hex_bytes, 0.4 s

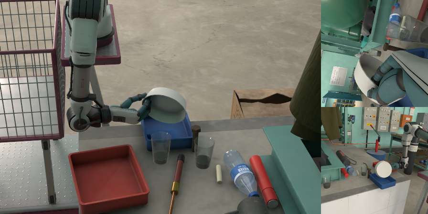R -29 951 1540, 62 -25 74, 78 31 -55, 0, tips 16 39 124, 21 54 126, 5 51 124, -13 52 121. Camera 1102, 1 54 84, 100 -2 0

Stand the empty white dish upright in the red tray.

A2876B73871E5D5738FFF7F17FF8008008008007FE81080D80E7FF802
